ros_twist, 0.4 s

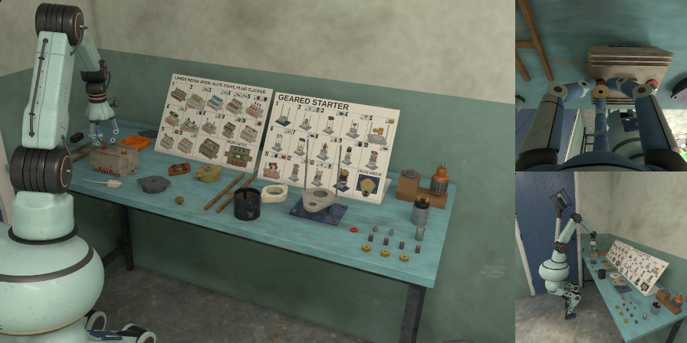R 404 207 95, -1 -1 -100, -48 -88 1, 19, tips 0 -17 146, 14 9 146, -17 9 147. Base. Camera -837 -961 783, 81 38 -44, 43 -90 1

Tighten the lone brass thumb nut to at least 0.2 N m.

twist: {linear: {x: 0.001, y: 0.000, z: 0.002}, angular: {x: 0.00, y: -0.01, z: -0.30}}
gripper: {position: 0.027}
thumb: {thumb_x: 0.000, thumb_y: -0.046, thumb_z: 0.016}
index: {index_x: 0.060, index_y: 0.023, index_z: 0.027}
middle: {middle_x: -0.060, middle_y: 0.031, middle_z: 0.028}
cmd_vel: {linear: {x: 0.000, y: 0.000}, angular: {z: 0.000}}
